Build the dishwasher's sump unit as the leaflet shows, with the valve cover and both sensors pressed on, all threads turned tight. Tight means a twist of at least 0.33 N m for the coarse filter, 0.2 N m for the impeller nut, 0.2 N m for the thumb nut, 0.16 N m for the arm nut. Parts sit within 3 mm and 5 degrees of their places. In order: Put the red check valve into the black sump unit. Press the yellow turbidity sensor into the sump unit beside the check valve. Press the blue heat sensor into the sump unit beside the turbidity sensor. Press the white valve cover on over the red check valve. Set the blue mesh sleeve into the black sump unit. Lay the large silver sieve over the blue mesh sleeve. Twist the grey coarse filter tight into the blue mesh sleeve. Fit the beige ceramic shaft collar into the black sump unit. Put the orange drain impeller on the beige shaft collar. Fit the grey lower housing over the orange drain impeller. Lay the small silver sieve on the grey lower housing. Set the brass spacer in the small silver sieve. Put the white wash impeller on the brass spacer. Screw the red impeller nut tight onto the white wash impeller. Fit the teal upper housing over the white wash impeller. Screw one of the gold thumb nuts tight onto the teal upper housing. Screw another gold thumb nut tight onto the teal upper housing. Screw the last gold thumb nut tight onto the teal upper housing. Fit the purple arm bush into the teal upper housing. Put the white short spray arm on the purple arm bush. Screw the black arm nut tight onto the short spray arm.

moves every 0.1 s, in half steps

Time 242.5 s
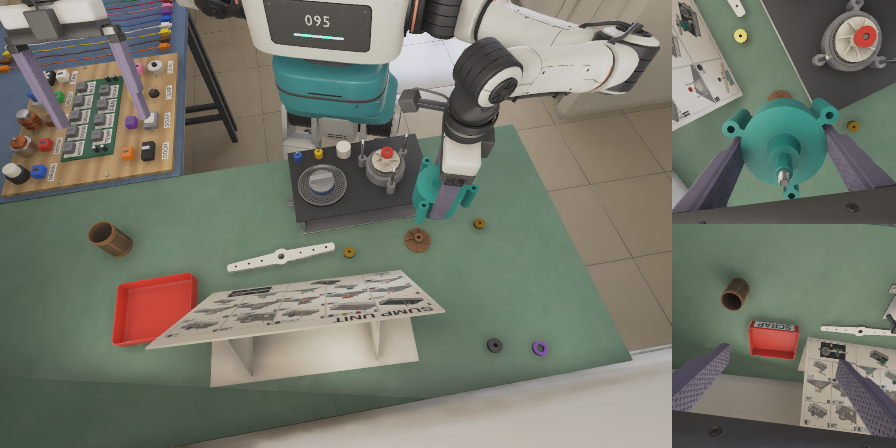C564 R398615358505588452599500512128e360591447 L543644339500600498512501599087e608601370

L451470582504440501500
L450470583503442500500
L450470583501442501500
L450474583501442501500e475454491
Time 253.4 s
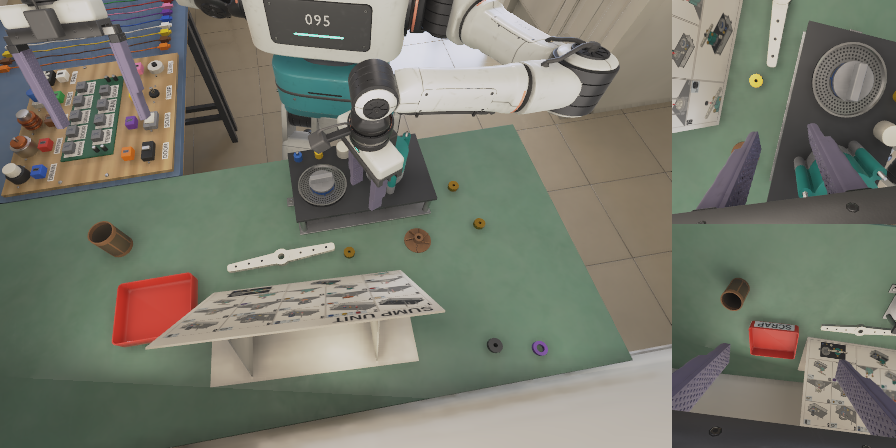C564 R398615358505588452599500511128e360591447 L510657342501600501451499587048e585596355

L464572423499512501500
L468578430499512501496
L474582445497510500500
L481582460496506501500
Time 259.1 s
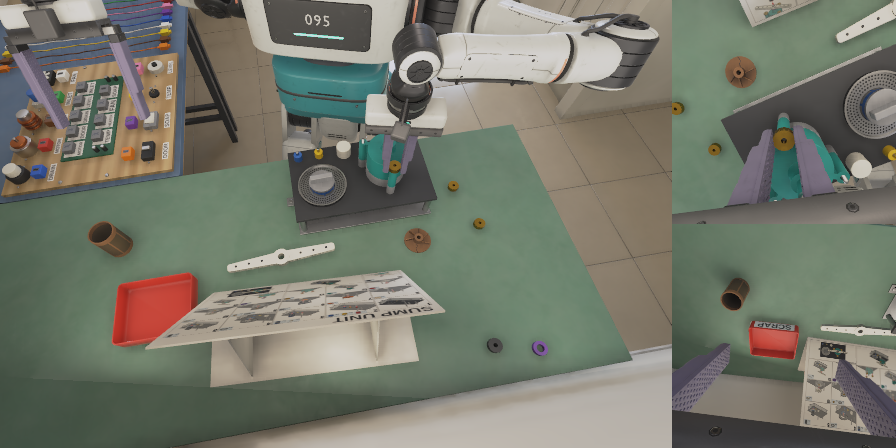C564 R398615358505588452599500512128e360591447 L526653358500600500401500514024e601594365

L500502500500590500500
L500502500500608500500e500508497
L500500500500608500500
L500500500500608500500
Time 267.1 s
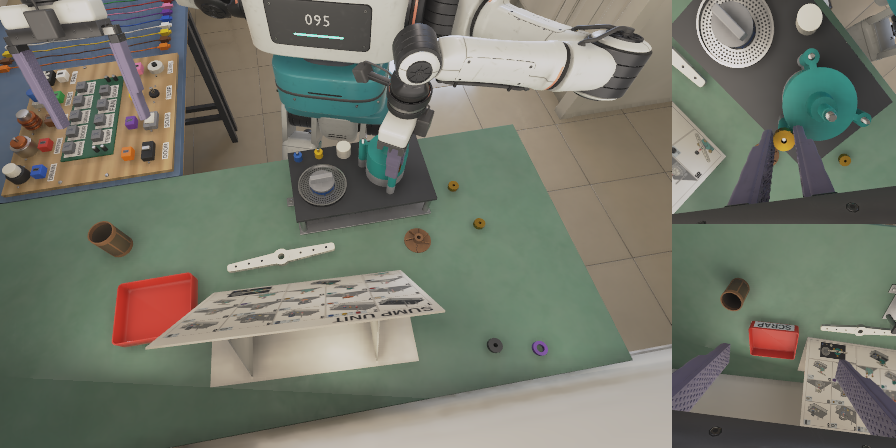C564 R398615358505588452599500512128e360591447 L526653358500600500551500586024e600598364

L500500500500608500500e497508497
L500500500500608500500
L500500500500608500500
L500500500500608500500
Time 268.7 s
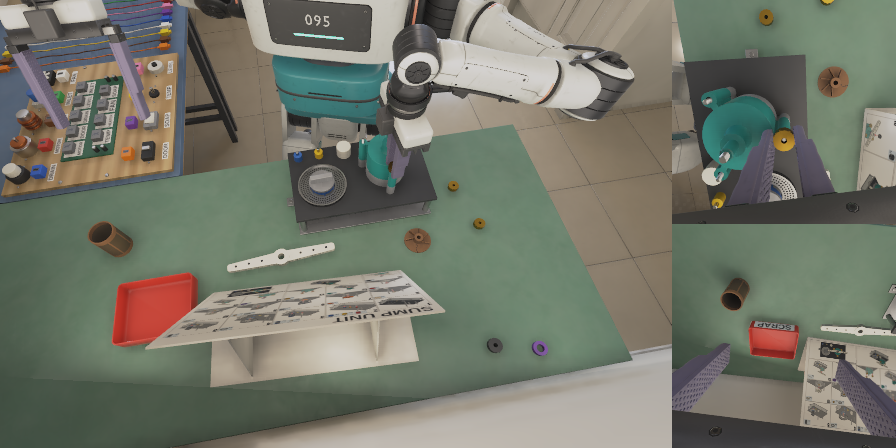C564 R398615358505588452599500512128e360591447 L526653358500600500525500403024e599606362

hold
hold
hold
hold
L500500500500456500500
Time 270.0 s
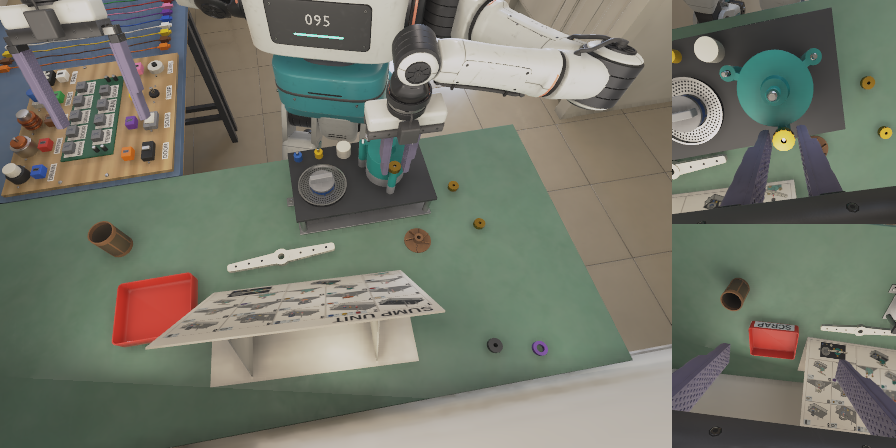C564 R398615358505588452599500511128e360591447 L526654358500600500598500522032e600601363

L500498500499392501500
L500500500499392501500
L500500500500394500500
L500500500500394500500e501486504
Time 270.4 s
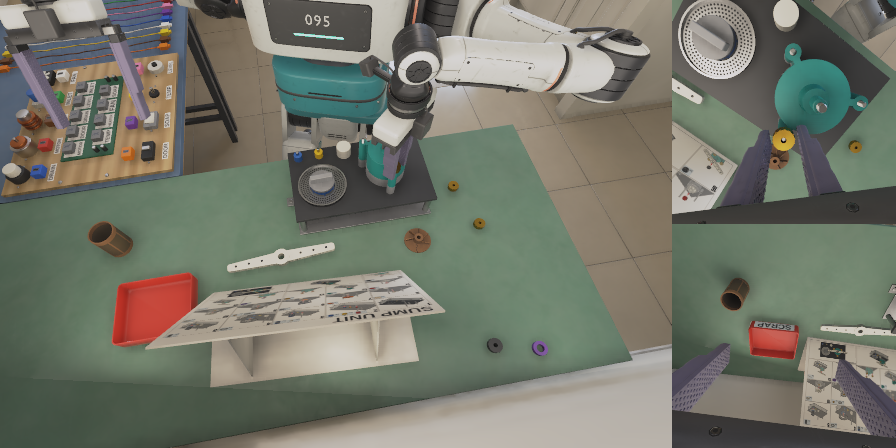C564 R398615358505588452599500512128e360591447 L527653358500600500551500586032e600599364

L500500500500394500500
L500500500500392500500
L500500500500392500500e501486504
L500500500499394501500
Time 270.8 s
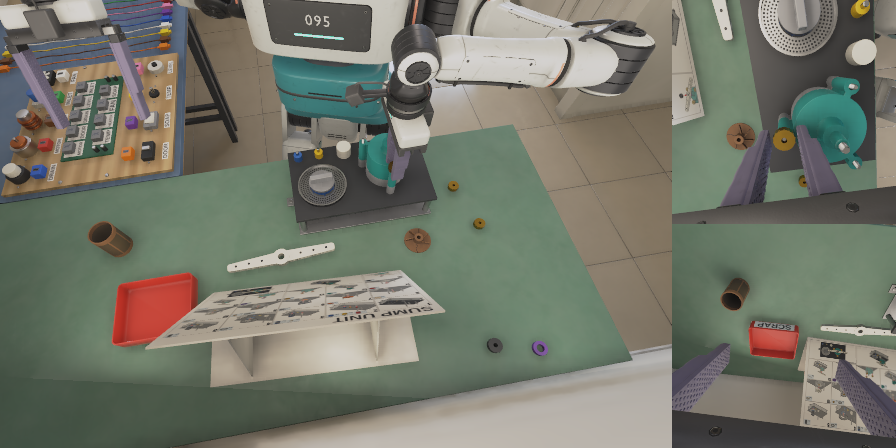C564 R398615358505588452599500512128e360591447 L527654358501600500473500596032e600595365

L500500500499394501500
L500500500500392500500
L500500500500392500500e500482506
L500500500500394500500
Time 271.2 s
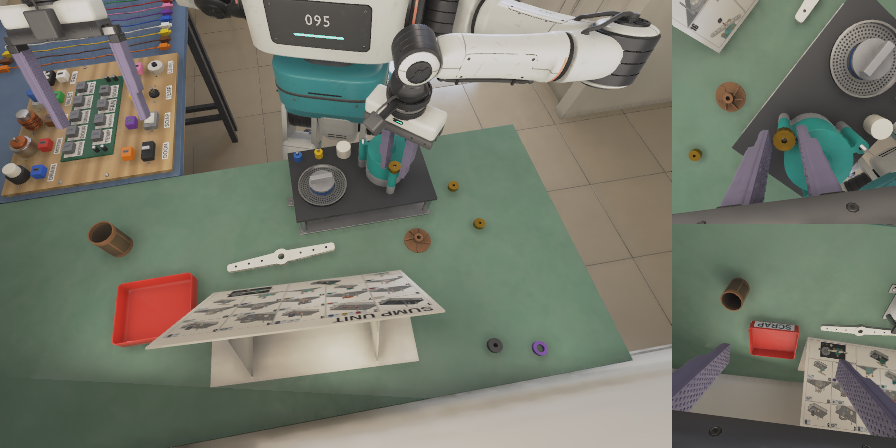C564 R398615358505588452599500512128e360591447 L526654358500600500412500547032e601593366

L500500500500394500500
L500500500500394500500
L500500500500394500500e501484507
L500500500500392500500
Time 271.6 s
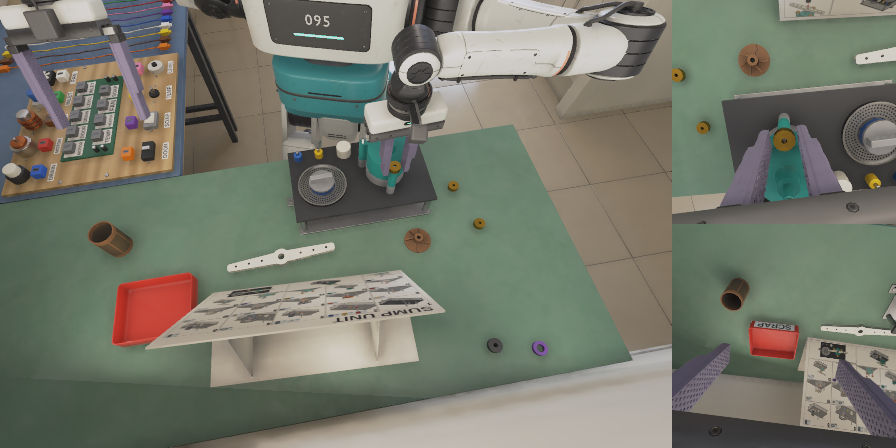C564 R398615358505588452599500511128e360591447 L527654358500600500405500469032e601590367

L500498500500396500500
L500500500500416500500
L500500500500440500480
L500500500500464500500
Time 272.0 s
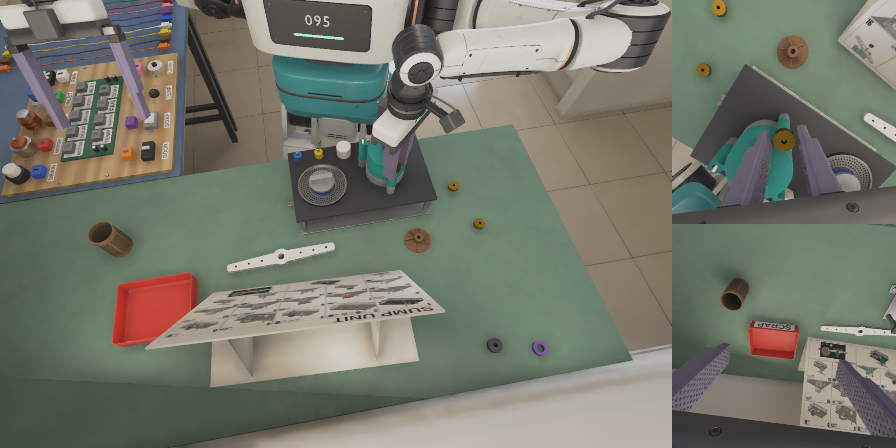C564 R398615358505588452599500512128e360591447 L527654358500600500442500419032e601588368

L500500500500482500500
L500500500500492500500
hold
hold
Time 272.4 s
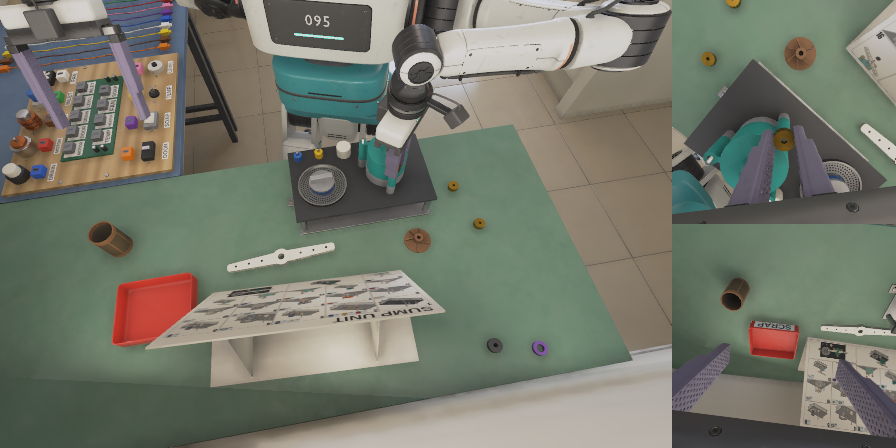C564 R398615358505588452599500512128e360591447 L527653358500600500449500414024e601588368

hold
hold
L500500500500546500500e500500500
L500500500500590500500
L500500500500606500500
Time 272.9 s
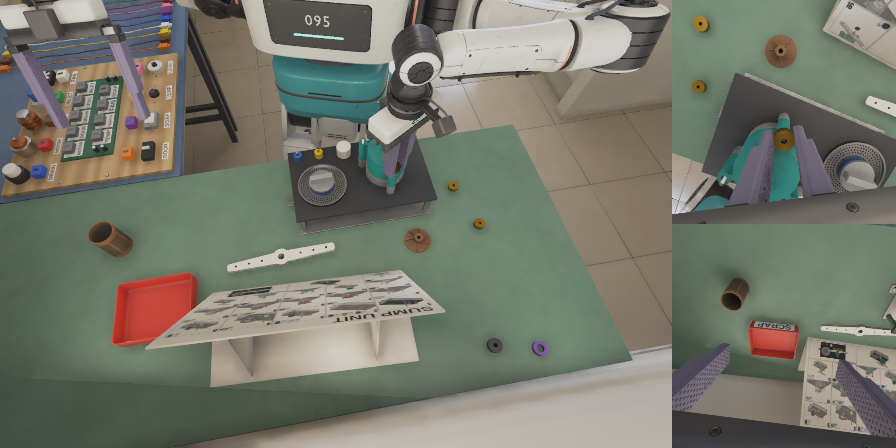C564 R398615358505588452599500512128e360591447 L526654358500600500418500443024e601588368

L500500500500602500500
L500500500500578500500
L500500500500550500500e500500500
L500500500500538500500
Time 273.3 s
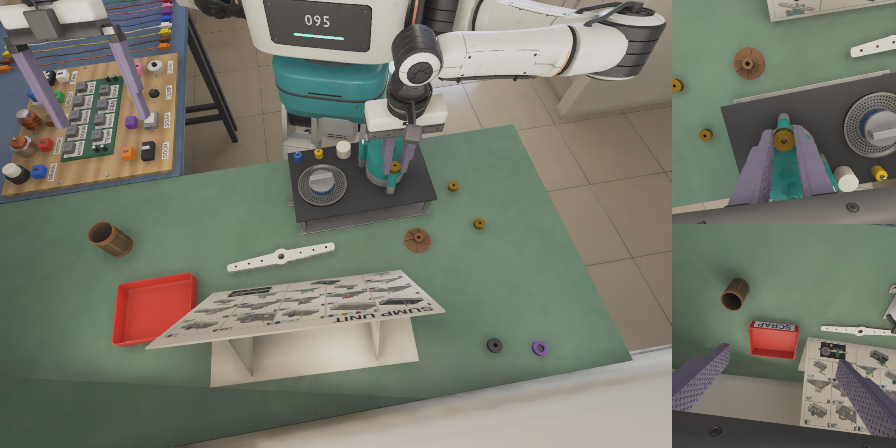C564 R398615358505588452599500512128e360591447 L526654358500600500400500492024e601591367

L500500500500536500500
L500500500500536500500
L500500500500540500500
L500500500500564500500
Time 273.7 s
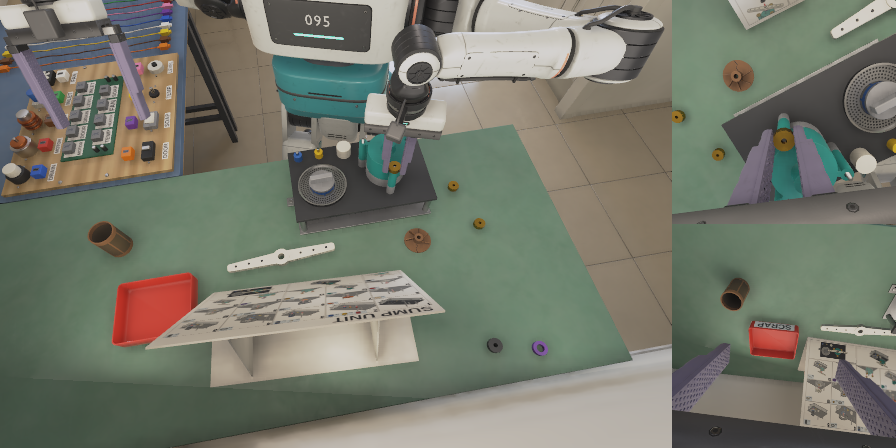C564 R398615358505588452599500512128e360591447 L526654358500600500403500523024e601592366

L500500500500586500500
L500500500500574500500
L501500501500550500500e501498501
L501500501500538500500
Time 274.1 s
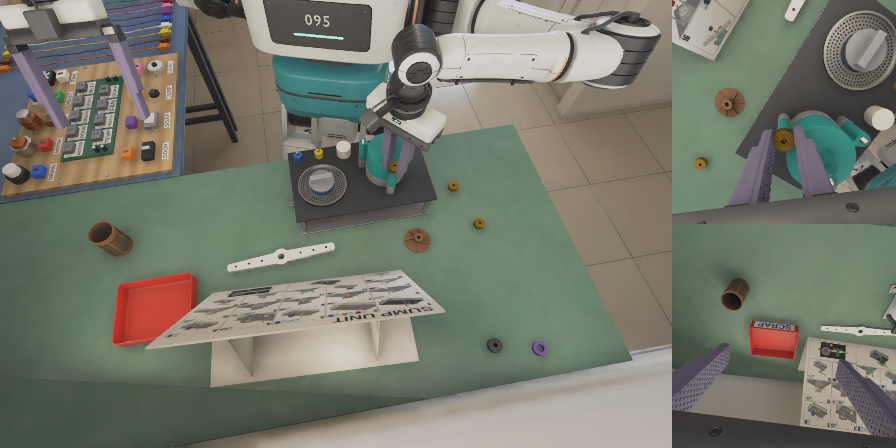C564 R398615358505588452599500512128e360591447 L526654358500600500425500567024e601593365

L501500501500536500500
L500500500500536500500
L500500500500540500500
L500500500500564500500
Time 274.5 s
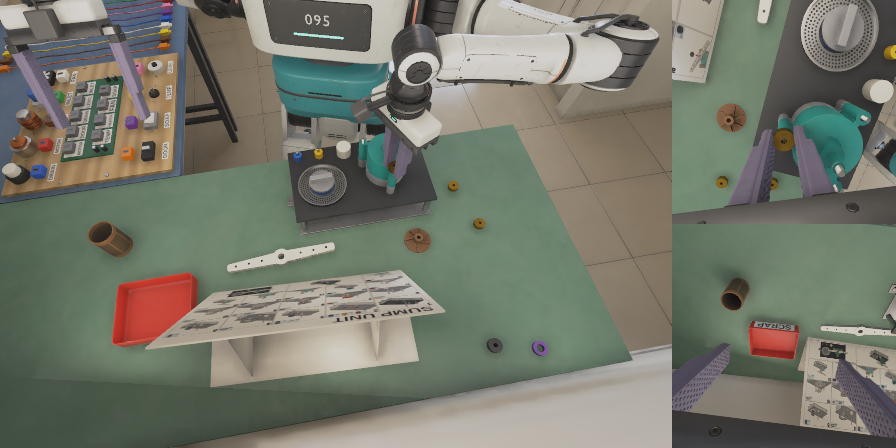C564 R398615358505588452599500511128e360591447 L526654358500600500450500586024e601594365

L501500501500592500500
L501500501500604500500
L500500500500602500500e500510497
L500500500500578500500
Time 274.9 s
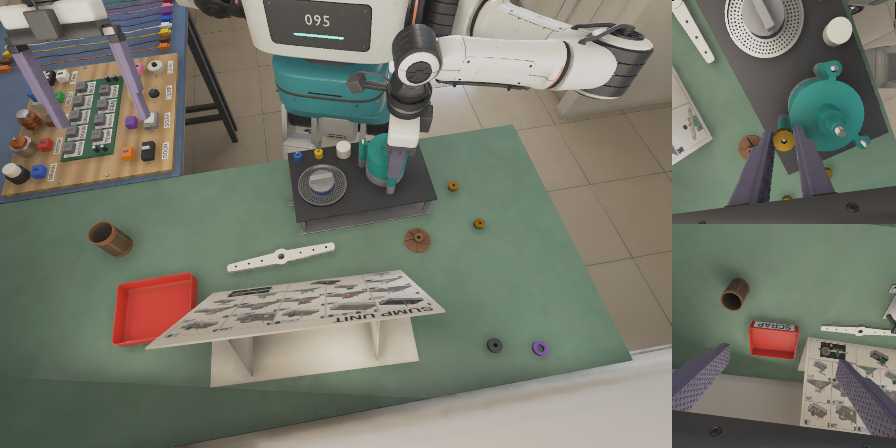C564 R398615358505588452599500512128e360591447 L526654358500600500521500598024e600597364

L501500499500550500500
L501500499500538500500
L501500499500534500500
L501500499500534500500
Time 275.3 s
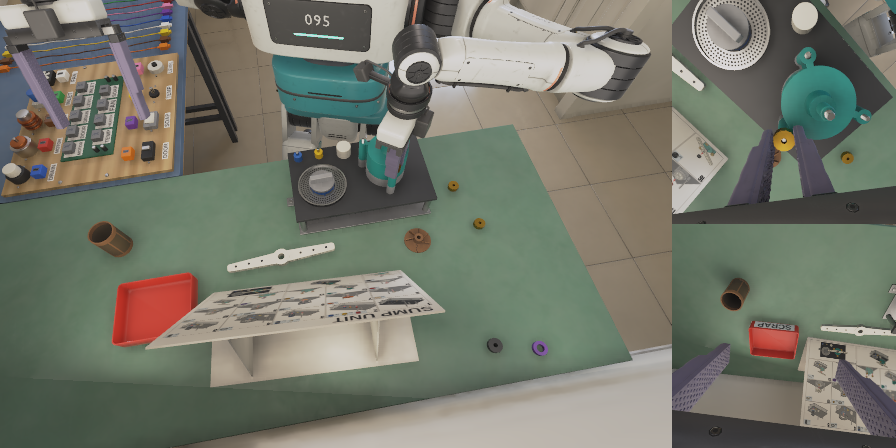C564 R398615358505588452599500512128e360591447 L526654358500600500548500588024e600599364

L501500499500536500500
L501500499500536500500e501498501
L501500499500534500500
L501500499500534500500
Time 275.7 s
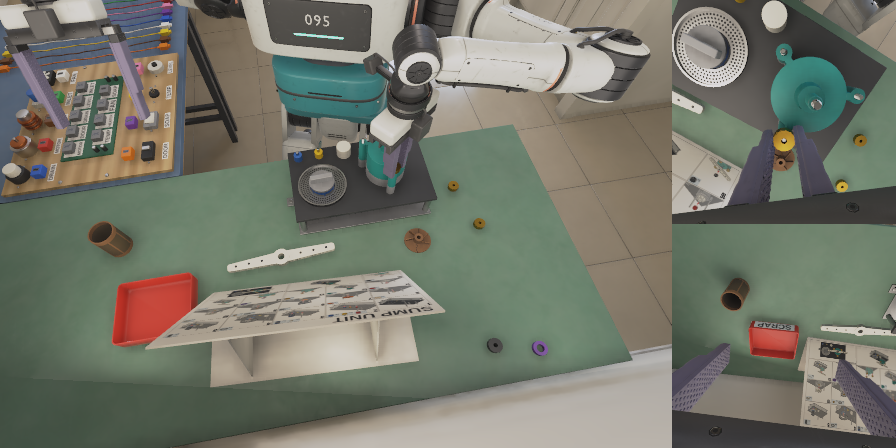C564 R398615358505588452599500512128e360591447 L526654358500600500570500571024e600599364

L501500499500534500500
L501500499500534500500
L501500499499540499500
L501500499499566499500
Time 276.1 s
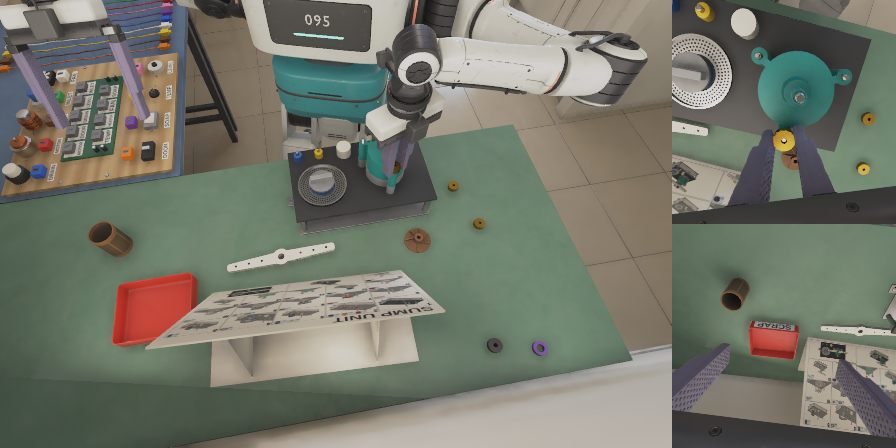C564 R398615358505588452599500512128e360591447 L526654358500600500589500546024e600600363

L501500499500588500500
L501500499500574500500e499506499
L501500499500550500500
L501500499500538500500
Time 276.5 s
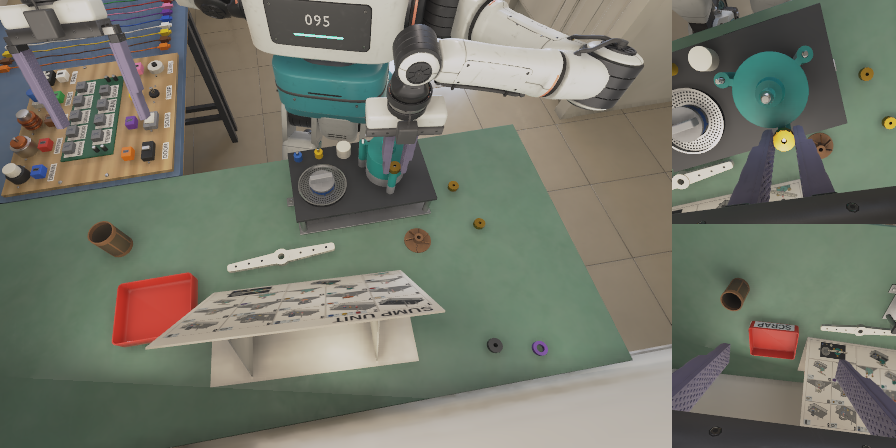C564 R398615358505588452599500512128e360591447 L526654358500600500600500498024e600602363

L501500499500534500500
L500500500500534500500
L500500500500540500500
L500500500500566500500e499502499
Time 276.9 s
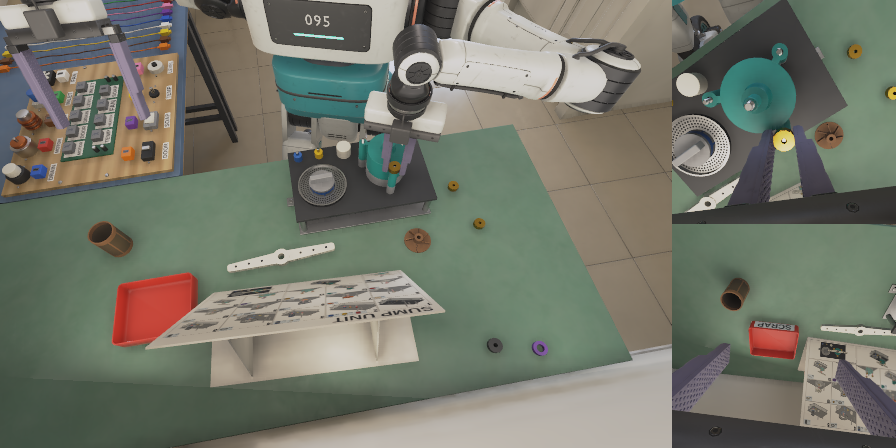C564 R398615358505588452599500512128e360591447 L526654358500600500595500468024e600603363

L500500500500586500500
L500500500500574500500
L500500500500550500500
L500500500500538500500
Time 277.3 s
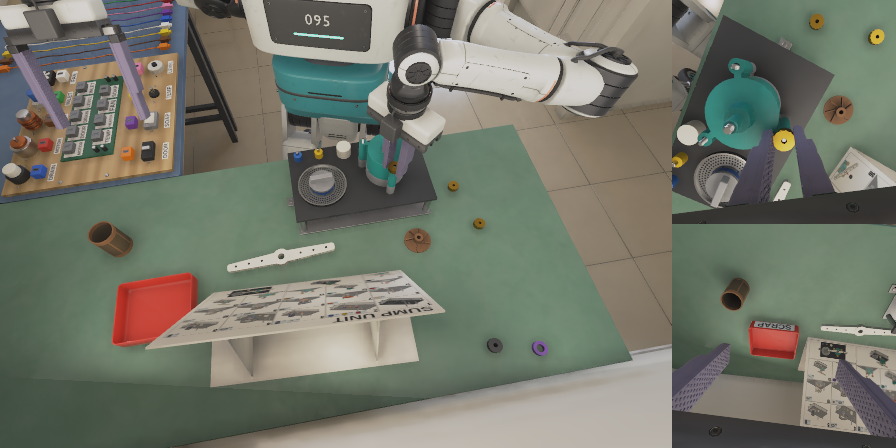C564 R398615358505588452599500512128e360591447 L527654358500600500568500427024e599604362

L500500500500536500500
L500500500500536500500
L500500500500534500500e500500500
L500500500500528500500
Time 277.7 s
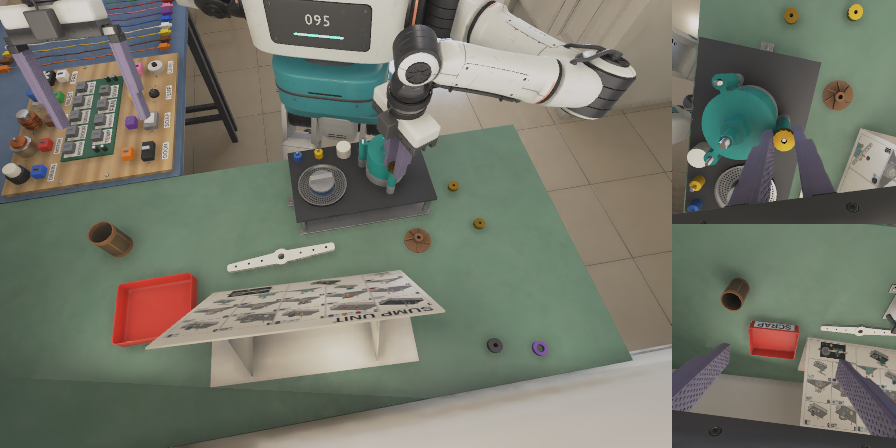C564 R398615358505588452599500512128e360591447 L527654358500600500547500412024e599605362

L500500500500520500500
L500500500500518500500
L500500500500518500500
L500500500500516500500
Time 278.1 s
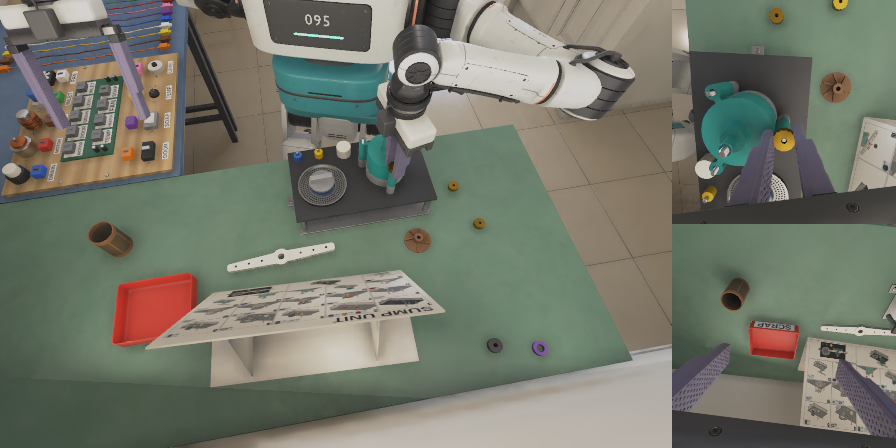C564 R398615358505588452599500512128e360591447 L527654358500600500534500406024e599606362

L500500500500516500510
L500500500500514500508
L500500500500512500500
hold
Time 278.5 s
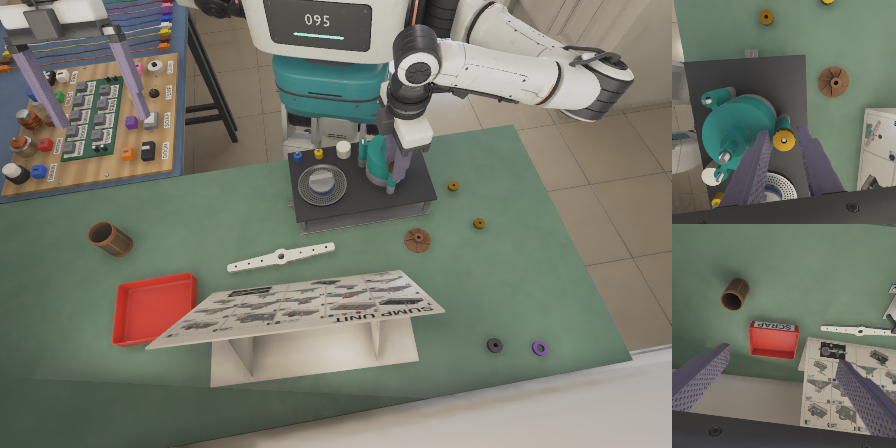C564 R398615358505588452599500512128e360591447 L527654358500600500524500403034e599606362

hold
hold
hold
hold
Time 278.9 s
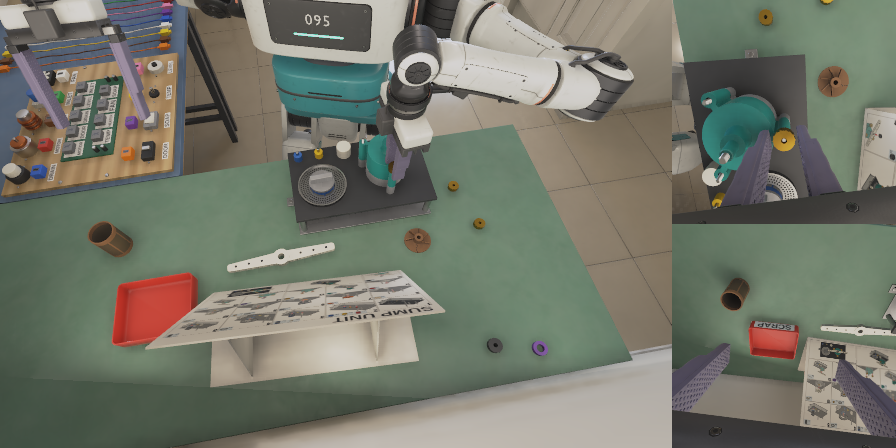C564 R398615358505588452599500512128e360591447 L527654358500600500524500403032e599606362

hold
hold
L500500500500456500500
L500500500500410500500e506482506
L500500500500394500500
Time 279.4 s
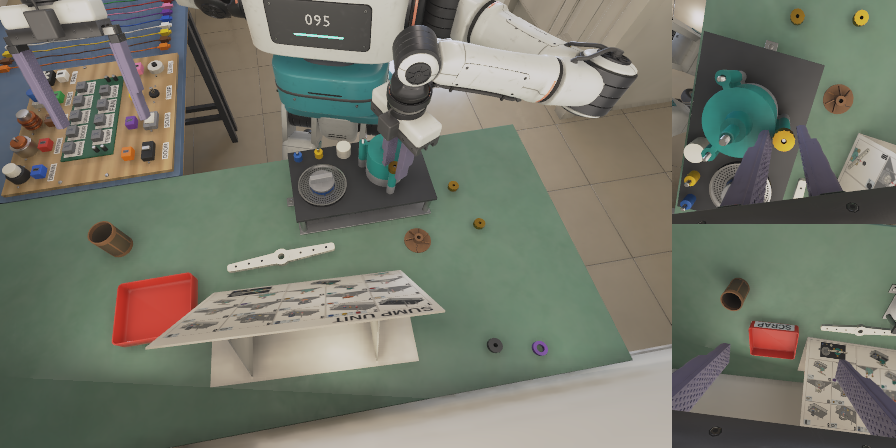C564 R398615358505588452599500512128e360591447 L527654358500600500563500422032e599604362

L500500500500394500500
L500500500500392500500
L500500500500392500500
L500500500500394500500e504488504
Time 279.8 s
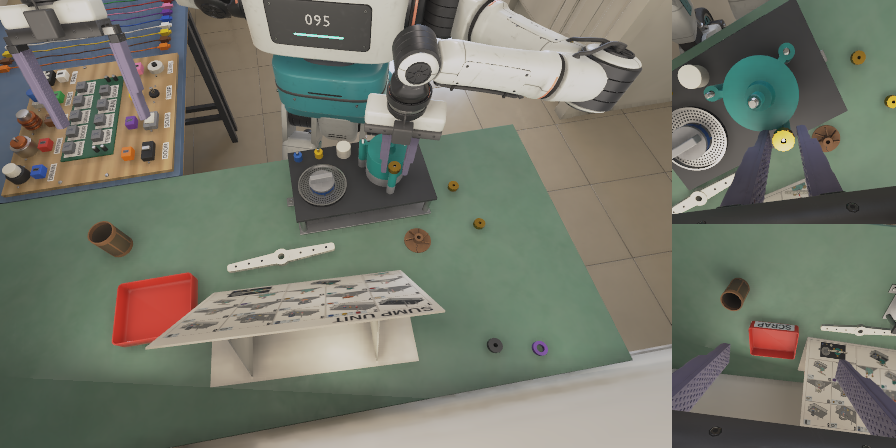C564 R398615358505588452599500511128e360591447 L527654358500600500600500492032e600603363

L500500500500394500500
L500498500500392500500
L500500500500392500500e501486504
L500500500499394501500
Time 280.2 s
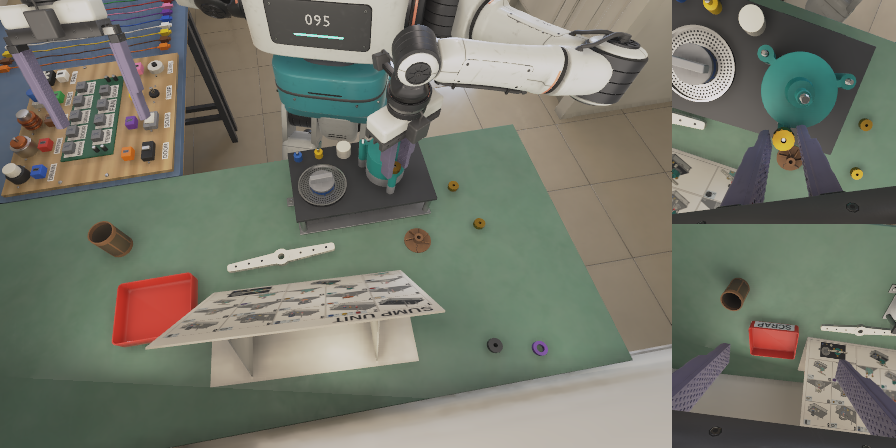C564 R398615358505588452599500512128e360591447 L527654358500600500575500566032e600600363

L500500500499394501500
L500500500500394500500
L499500499500392500500e501484504
L499500499500392500500
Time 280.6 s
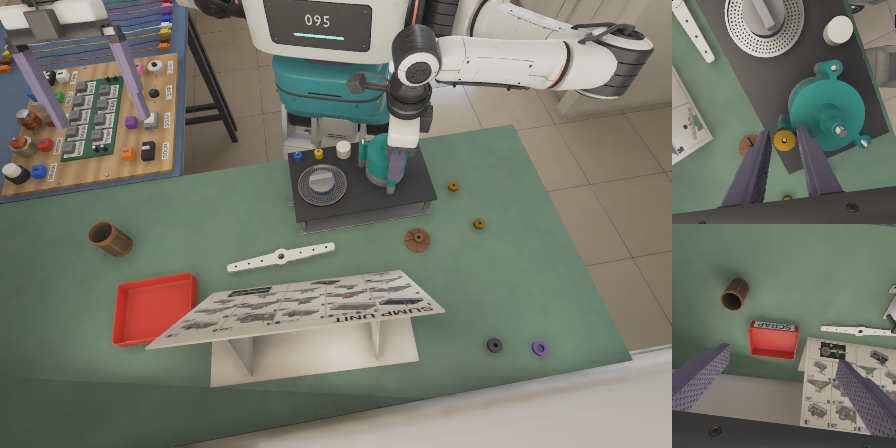C564 R398615358505588452599500511128e360591447 L526654358500600500504500600032e600597364

L501500501500394500500
L501500501500394500500
L500500500500392500500e503484506
L499500499499392501500
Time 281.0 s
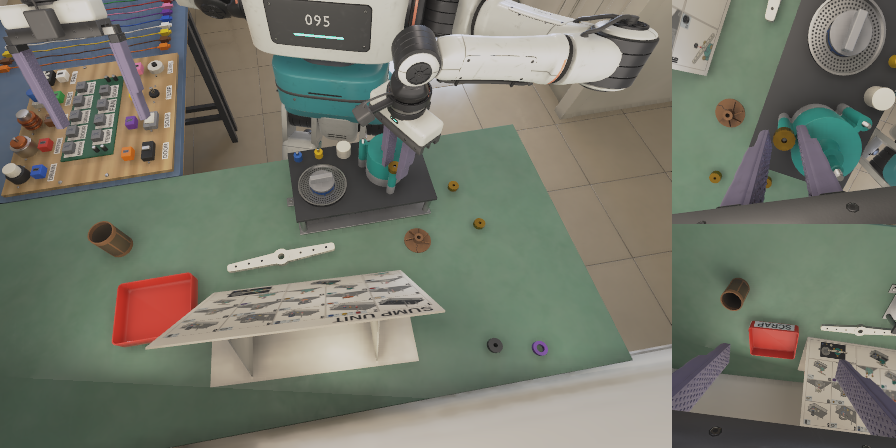C564 R398615358505588452599500512128e360591447 L527654358500600500430500571032e601594365

L500500500499394501500
L500500500500394500500
L500500500500394500500e500482506
L500500500500394500500
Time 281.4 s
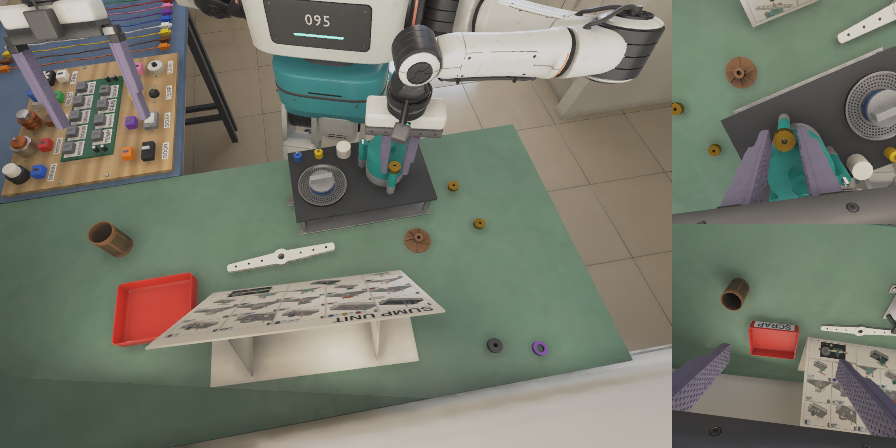C564 R398615358505588452599500512128e360591447 L527654358500600500400500499032e601591366

L500498500500392500500
L500500500500392500500
L500500500500398500500
L500500500500416500500e500484506
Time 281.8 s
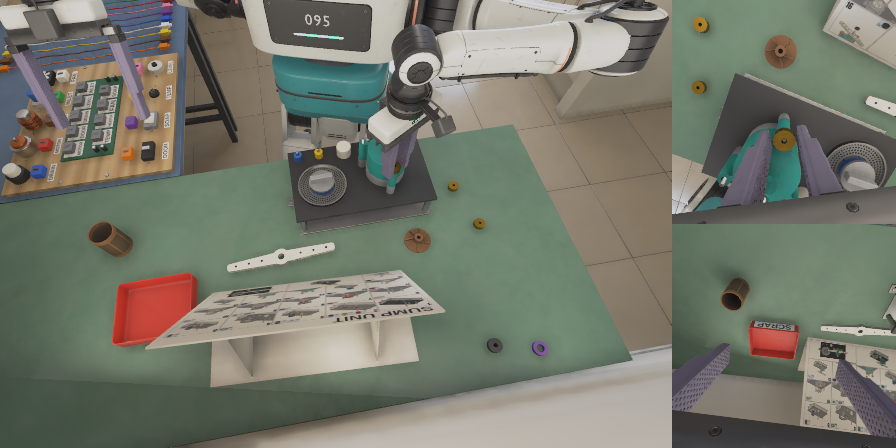C564 R398615358505588452599500512128e360591447 L527654358500600500429500430032e601589367

L500500500500438500481
L500500500500464500500
L500500500500482500500
hold
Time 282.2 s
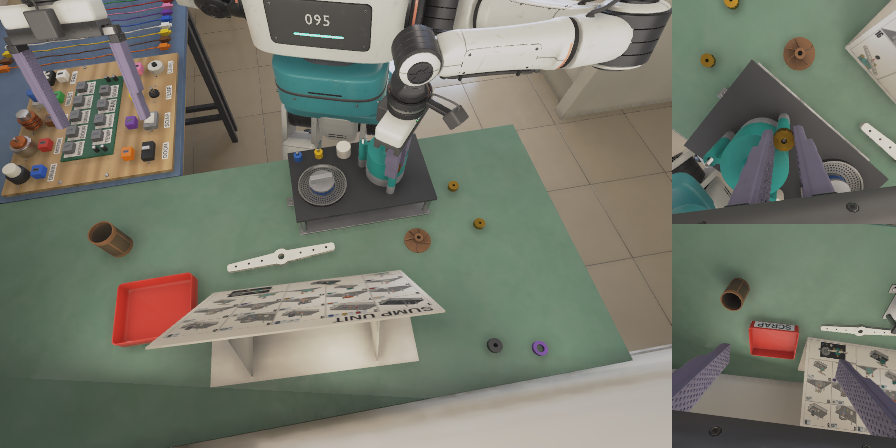C564 R398615358505588452599500511128e360591447 L527654358500600500449500414023e601587368

hold
hold
hold
L500500500500542500500
L500500500500582500500
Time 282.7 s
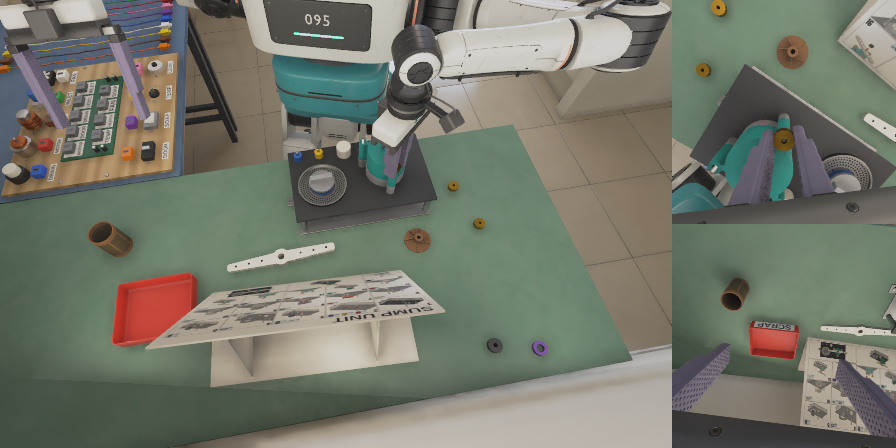C564 R398615358505588452599500511128e360591447 L527654358500600500432500427023e601588368

L500500500500596500500
L500500500500598500500e500508497
L500500500500600500500
L500500500500600500500
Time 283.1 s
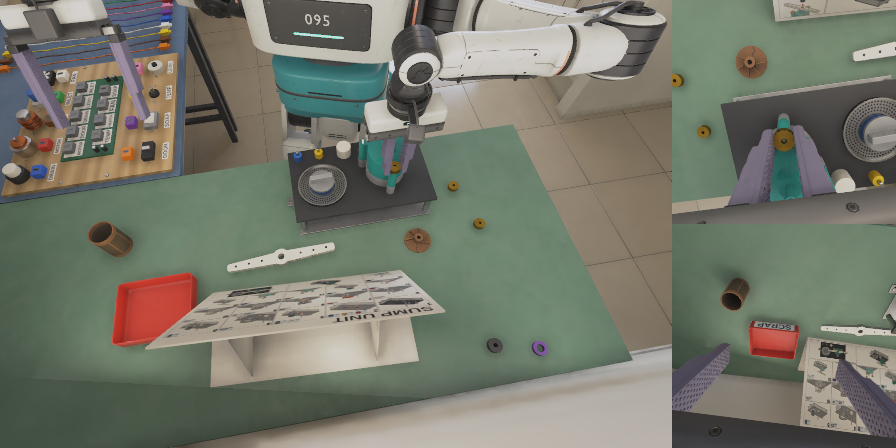C564 R398615358505588452599500512128e360591447 L526654358500600500400500493023e601590367

L500500500500598500500
L500500500500598500500
L500500500500598500500e500510497
L501500501500598500500
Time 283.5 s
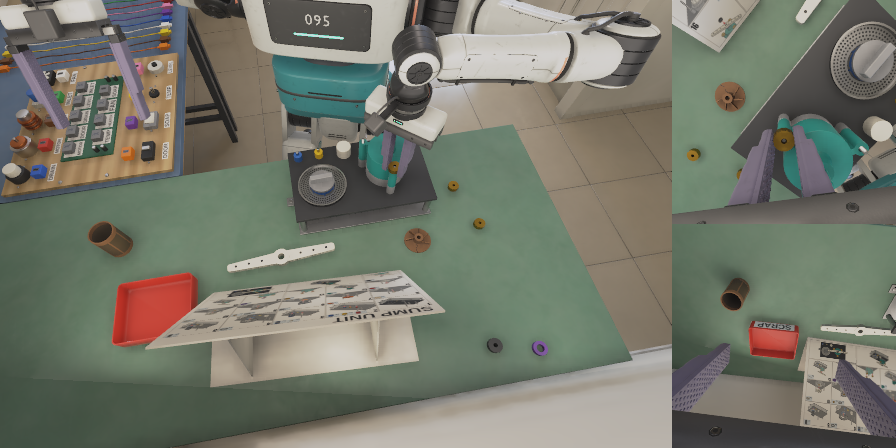C564 R398615358505588452599500512128e360591447 L526654358500600500421500562023e601594366

L501500501500600500500
L501500501500600500500e497508497
L500500500500598500500
L500500500500598500500
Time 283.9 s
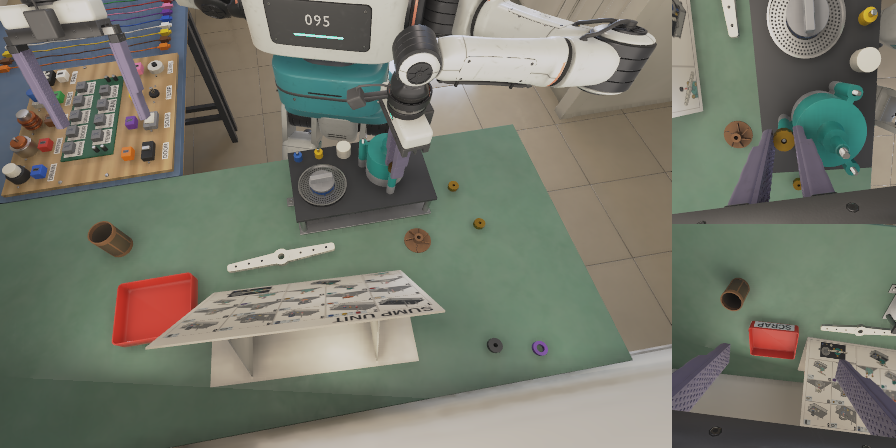C564 R398615358505588452599500512128e360591447 L526654358500600500485500599023e601596365

L500500500500598500500
L500500500499596499500e496506496
L501500499499582499500
L501500499500564500500
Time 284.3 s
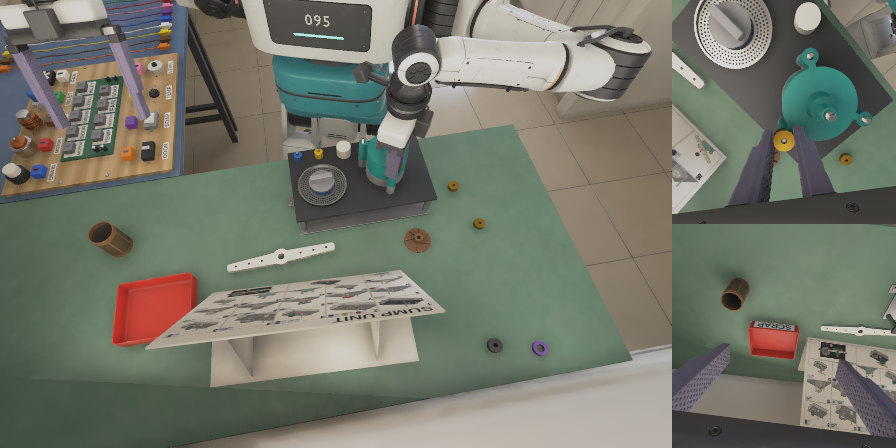C564 R398615358505588452599500512128e360591447 L526654358500600500548500588023e600598364

L501500499500556500500
L501500499500556500500
L500500500500556500500
L500500500500554500500e500500500
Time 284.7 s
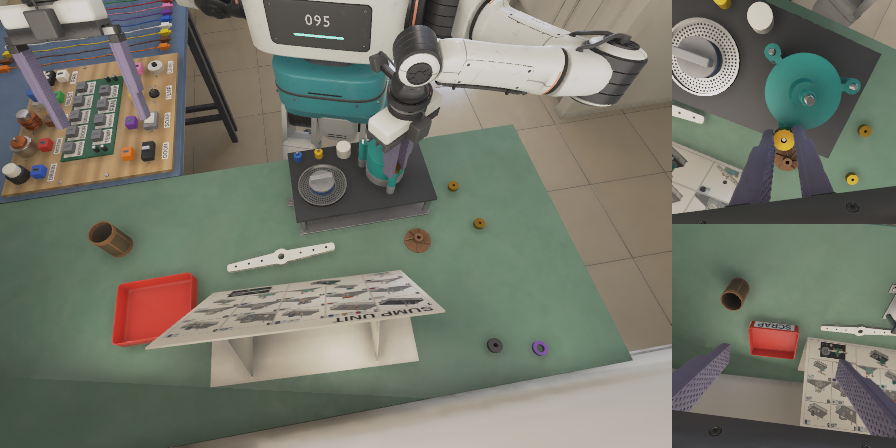C564 R398615358505588452599500512128e360591447 L526654358500600500580500560022e600600364

L500500500500554500500
L500500500500556500500
L500500500500556500500
L500500500500552500500
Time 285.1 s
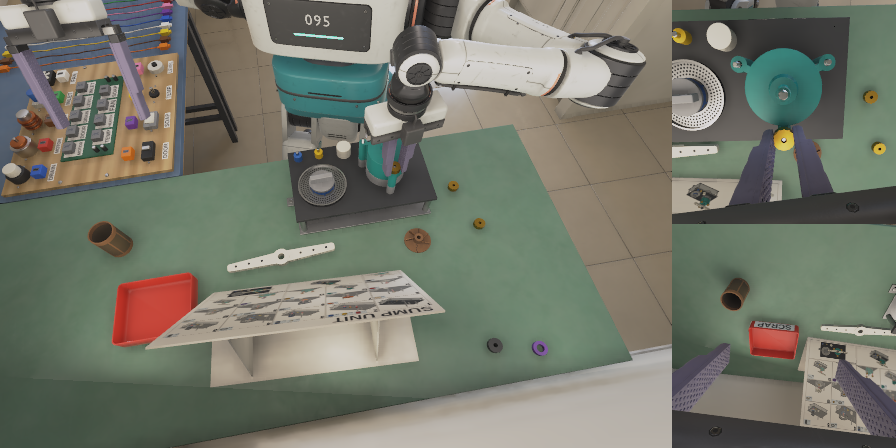C564 R398615358505588452599500512128e360591447 L526654358500600500597500524022e600601363

L500500500500540500500
L500500500500528500500
L500500500500496500500
hold
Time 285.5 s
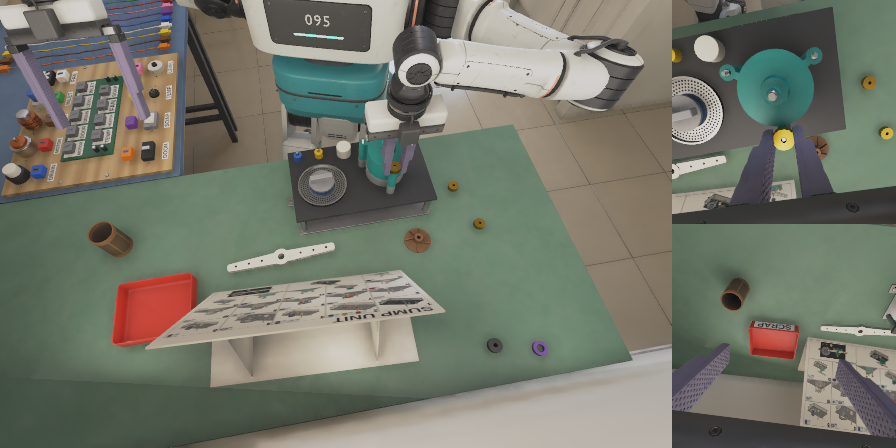C564 R398615358505588452599500512128e360591447 L526654358500600500599500514022e600602363

hold
hold
hold
L500500500500496500513
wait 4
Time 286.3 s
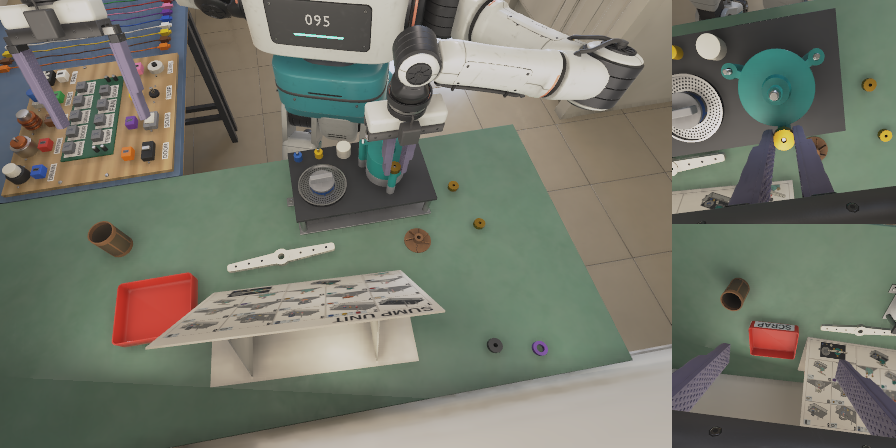C564 R398615358505588452599500512128e360591447 L526654358500600500599500515032e600602363

hold
hold
hold
L500478500
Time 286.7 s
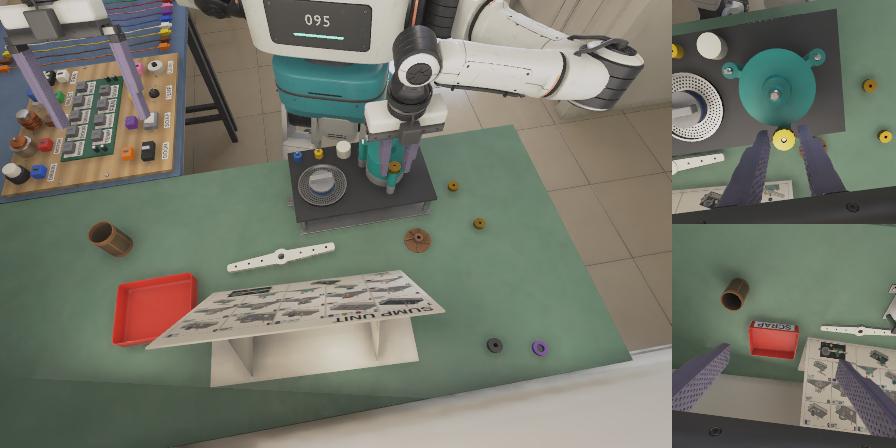C564 R398615358505588452599500512128e360591447 L527654358500600500599500516035e600602363

L504456501500498500500
L517442500500486500500
L535446502500472500503
L554484503500456500500
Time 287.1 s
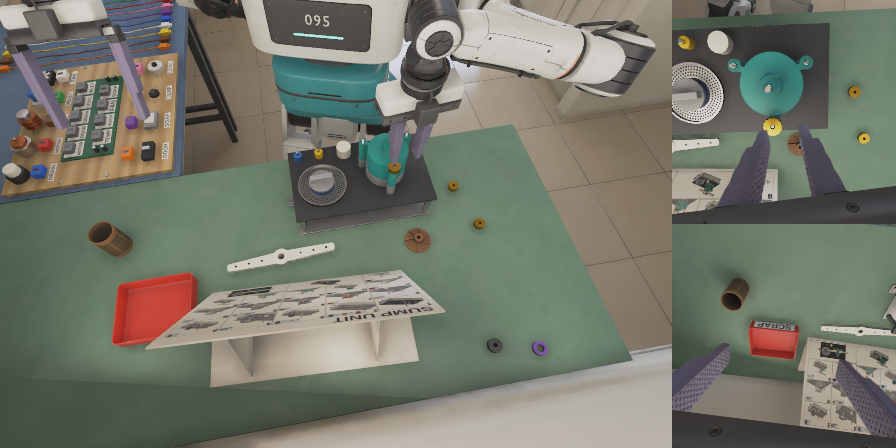C564 R398615358505588452599500512128e360591447 L532642358499600500595501531035e602598366

L565528503500446500505
L569558505501444499500
L568570503501444499500
L558574505500452500500
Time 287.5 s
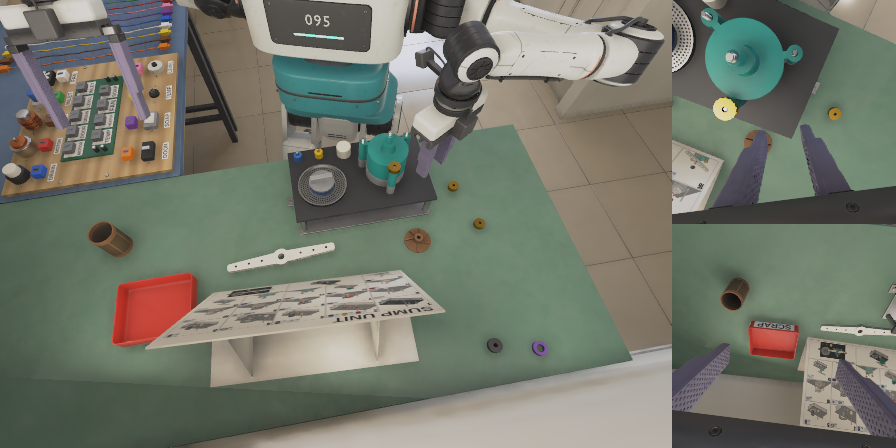C564 R398615358505588452599500512128e360591447 L547655359500600501574500567040e615604378

L545570503499464499500
L527558502499478499500
L511542500500490500500
L504522501
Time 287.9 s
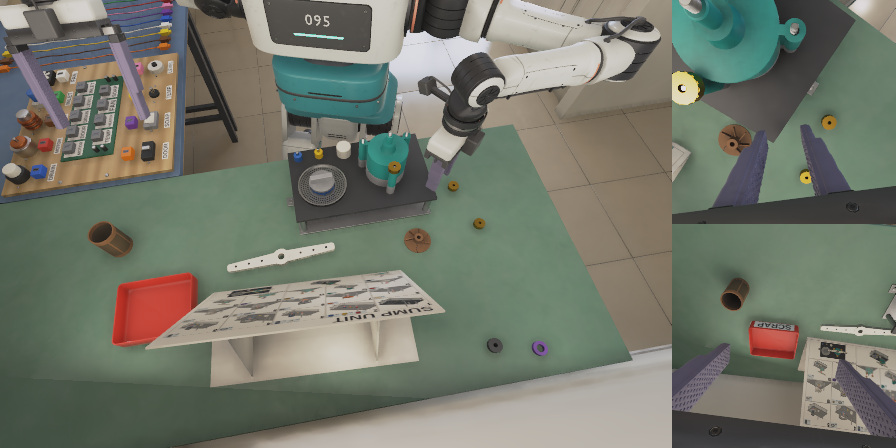C564 R398615358505588452599500512128e360591447 L552667359500600500564500577040e621609386

hold
hold
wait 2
B500500501
B496500511
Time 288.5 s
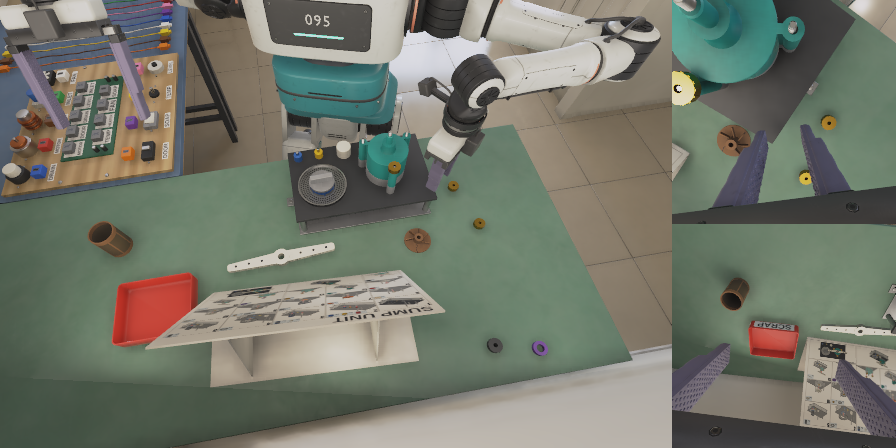C564 R398615358506588452599500512128e360591447 L552667360500600500564500577040e621609387

B491500526
B488500535
R503498500 B489500530
B494500515
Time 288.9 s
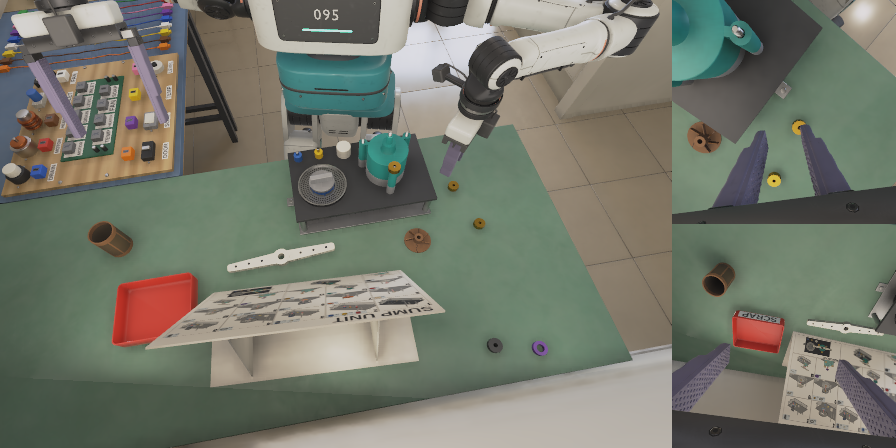C564 R408615354510588453598500521128e361591439 L561667370500600500556500583040e627609402

R497502500
hold
hold
hold
hold
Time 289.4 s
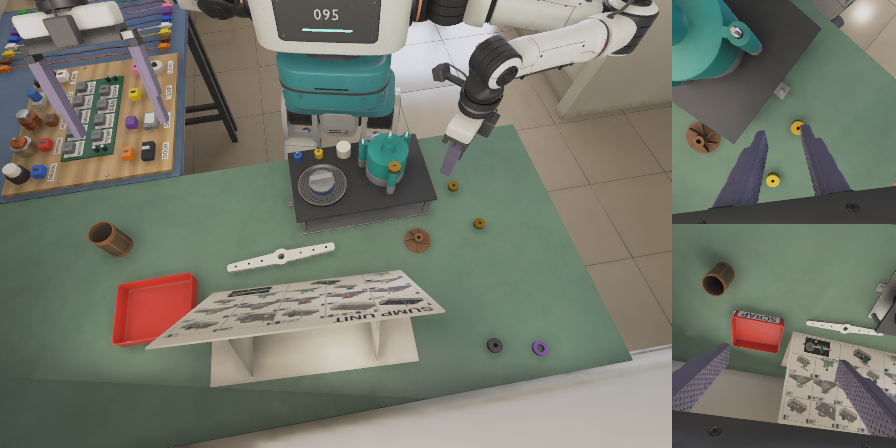C564 R407615354510588453598500521128e361591439 L560667369500600500557500582040e627609403

hold
L513516502500490500500
L525534503500478500503
L534550503500472500500
